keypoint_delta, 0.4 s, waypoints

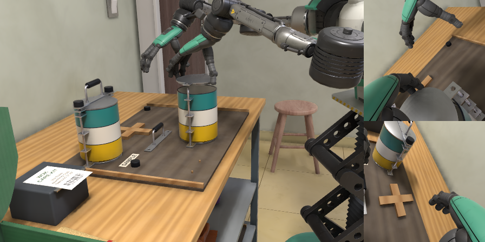R -60 236 1215, 0 100 0, -91 0 -42, 96, tips 15 -26 115, 22 119 115, 4 120 116, -13 121 113, -28 116 93. L 34 234 1038, -1 100 3, 81 2 -59, 96, tips -4 15 117, 23 -105 121, 4 -108 122, -13 -121 112, -29 -117 92. Base. Camera 1241, -2 33 94, 100 5 0

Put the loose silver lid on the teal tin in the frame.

R500500500t500500500m500500500r500500500l500501499 L500511499499501511504500502t501492503i499505501m500503501l500500500 B500500500
